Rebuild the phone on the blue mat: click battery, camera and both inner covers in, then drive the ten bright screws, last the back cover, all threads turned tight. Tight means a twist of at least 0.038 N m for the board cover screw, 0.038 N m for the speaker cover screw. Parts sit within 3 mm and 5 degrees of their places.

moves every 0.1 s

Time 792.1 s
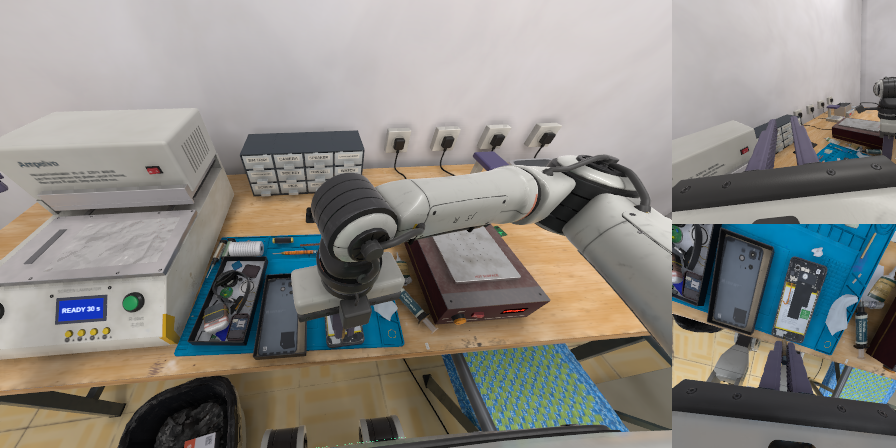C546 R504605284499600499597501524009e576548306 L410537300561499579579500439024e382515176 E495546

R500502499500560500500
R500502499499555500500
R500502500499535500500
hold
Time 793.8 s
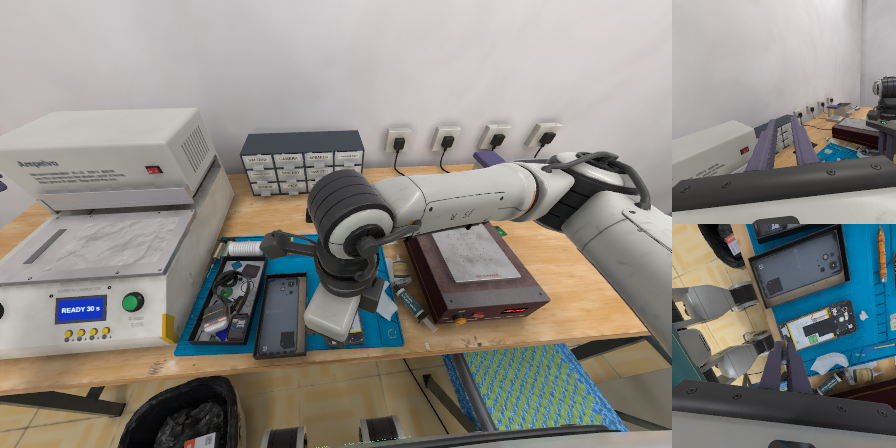C546 R504605285501600499527501596009e575547306 L410536300561499579579500439024e382515176 E495546

R500500500500441500500
R500500501500441500500
R500500501500442500500
R500500500500442500500
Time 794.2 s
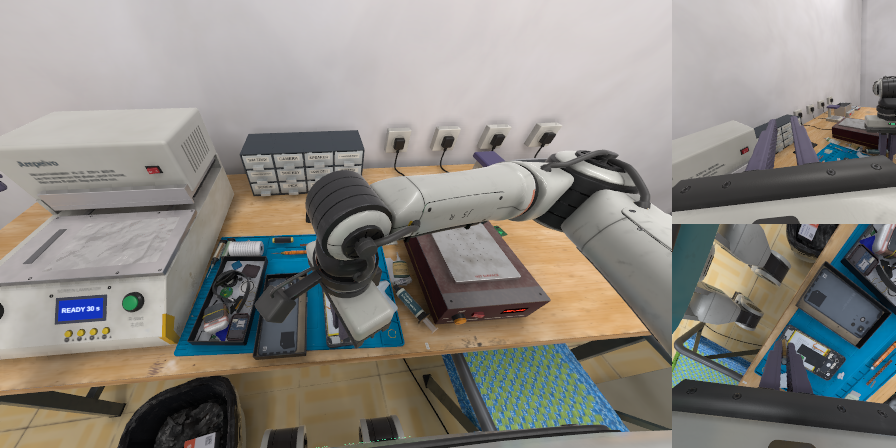C546 R504605285501600500442501581009e575547306 L410536300561499579579500439024e382515176 E495546

R500500500500442500500
R499500500500442500500
R499500500500441500500
R500500500500441500500
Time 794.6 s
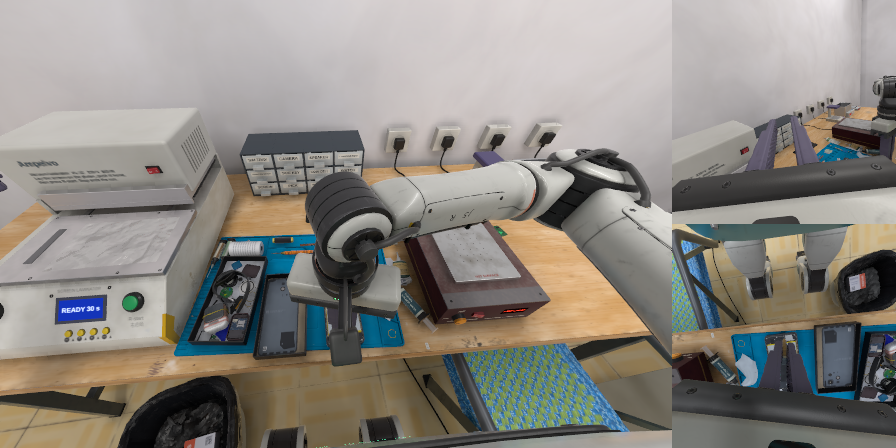C546 R504605285501600501400500506009e574546306 L410536300561499579579500439024e382515176 E495546

R500500500500442500500
R500500500500442500500
R500500500500442500500
R500500499500441500500
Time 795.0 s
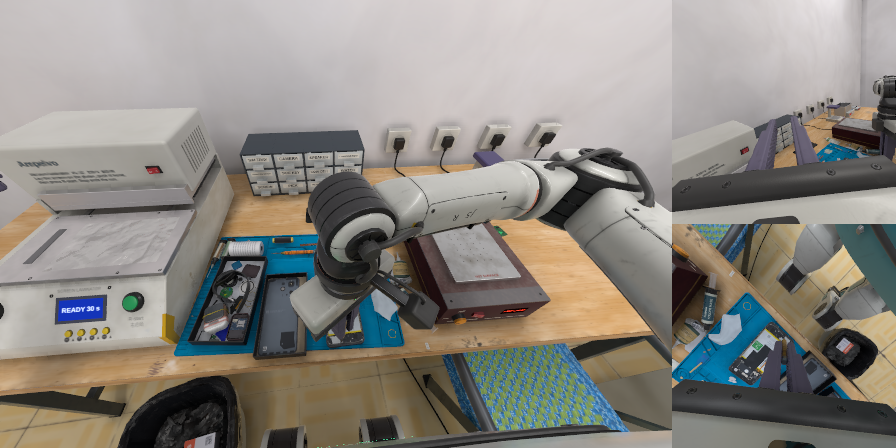C546 R504605285499600501433500426009e575546306 L410536300561499579579500439024e382515176 E495546

R500500499500445500500
R500502500500466500500
R501503500500493500500
R501502500500523500500
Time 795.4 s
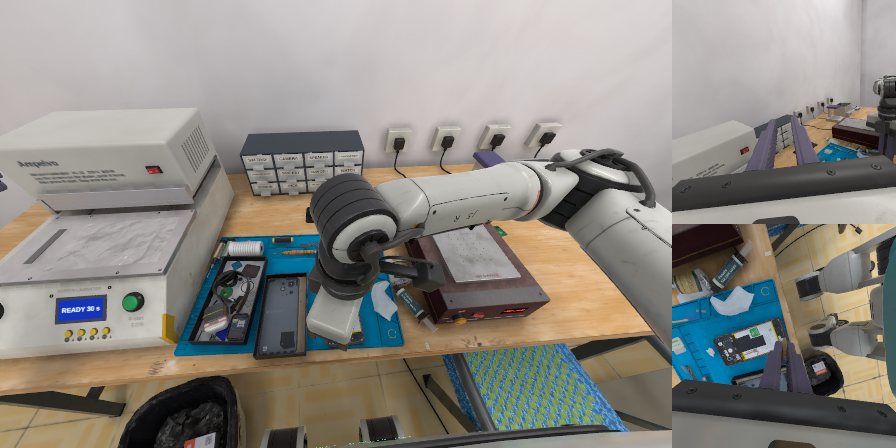C546 R504605285499600500461500408009e576546306 L410536300561499579579500439024e382515176 E495546

R501502500500547499500
R501502500500557499500
R501502500500559500500
R501502500500560500500
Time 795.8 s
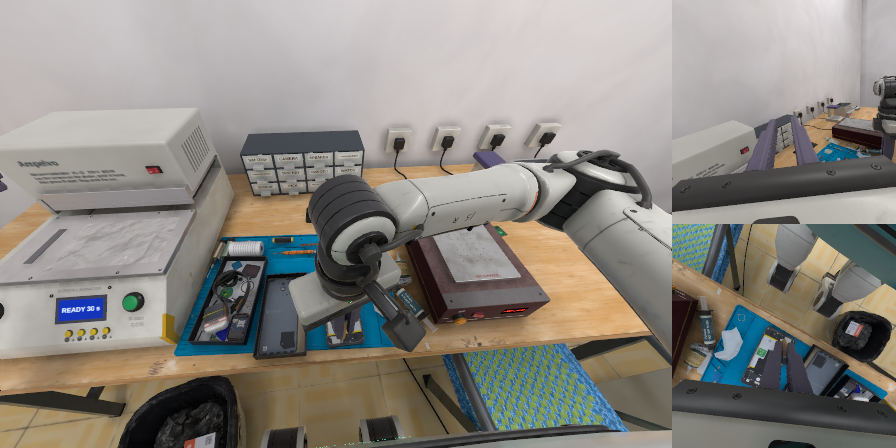C546 R504605285500600501406500467009e575547306 L410536300561499579579500439024e382515176 E495546

R501502500500560500500
R501502500500560500500
R501502500499560500500
R501502500499559500500e501498500
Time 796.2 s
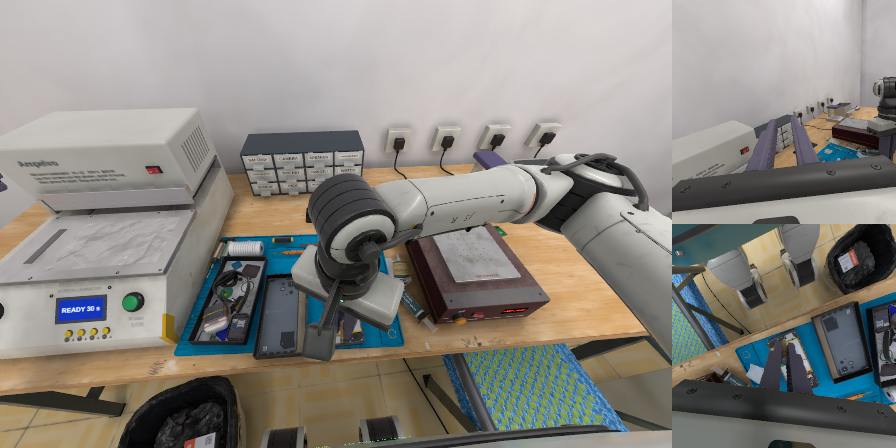C546 R504605285500600501410500543009e575548306 L410536300561499579579500439024e382515176 E495546

R501502499500559499500
R501502499500560499500
R501502499500560500500
R501502499499560500500
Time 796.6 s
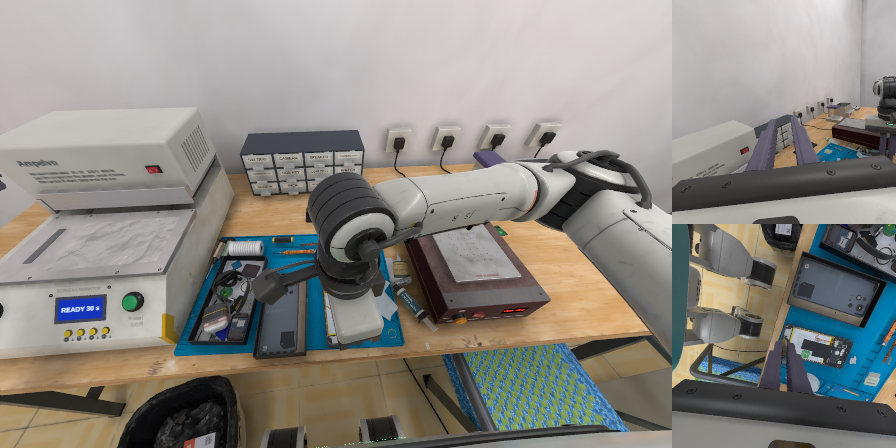C546 R504605285500600500488500599009e575547306 L410536300561499579579500439024e382515176 E495546

R501502499499560500500
R500502499500559500500
R500502499500559499500
R500502499499560500500
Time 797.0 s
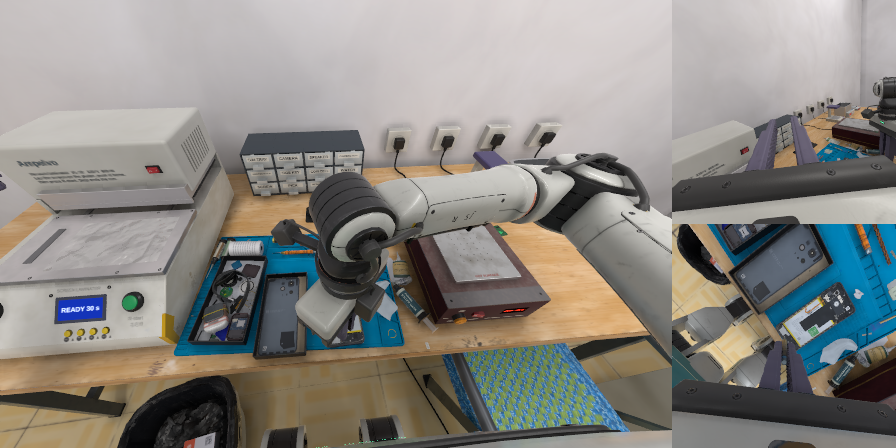C546 R504605284500600500569500572009e575548306 L410536300561499579579500439024e382515176 E495546

R500502499499560500500
R500502499499559500500
R500502499499559499500
R500502499500560500500
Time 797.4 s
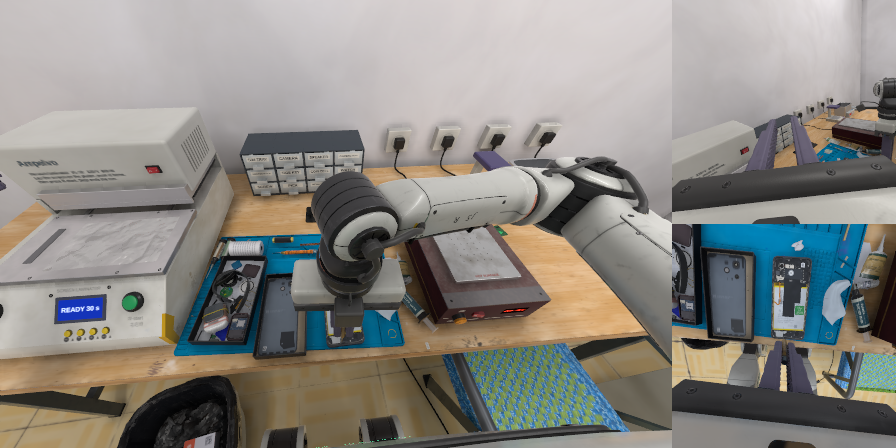C546 R504605284499600499600501503009e576549306 L410536300561499579579500439024e382515176 E495546

R500502499500556500500
R500502500499535500500
R500502500499513499500
hold
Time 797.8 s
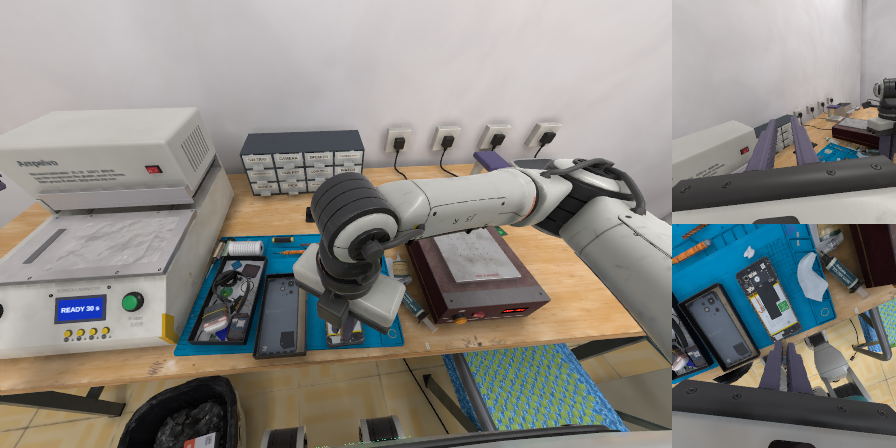C546 R504605284499600500587501451009e575549306 L410536300561499579579500439024e382515176 E495546

hold
R500500500
R500499500500497500500
R499498500500476500500
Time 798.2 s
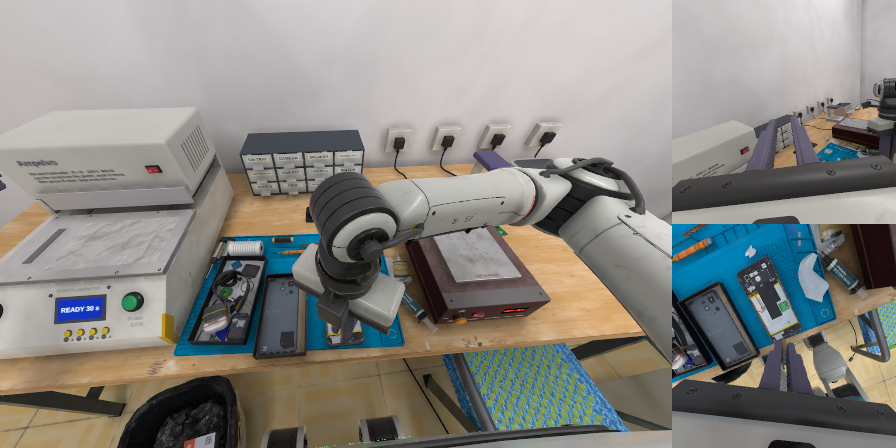C546 R504605284499600500591500458009e575549306 L410536300561499579579500439024e382515176 E495546

R500499500500453500500
R500500500500444500500
R501500500500442500500
R501500500500441500500
